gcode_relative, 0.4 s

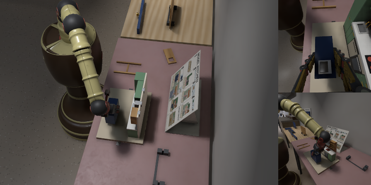R 303 -556 107, 11 54 -83, 98 -19 0, 53. Base. Camera 476 -1524 1511, -1 61 -79, 100 -2 -2

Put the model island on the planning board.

G91 G1 X-0.5 Y0.4 Z-4.6 A0.0 B0.0 C0.0 S44.3
